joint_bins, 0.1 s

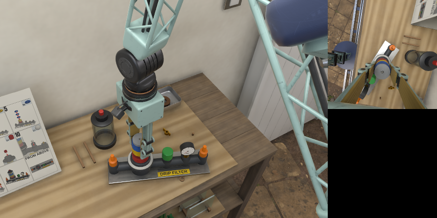R joints -16 33 131 0 15 -77, 571 155 988, 0 0 -100, 100 6 0, 52. Torso joints 220. Base. Camera 42 434 1805, 56 -38 -73, -51 -86 5

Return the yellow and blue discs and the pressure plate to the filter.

128 130 128 128 126 128 62 128 128 128 128
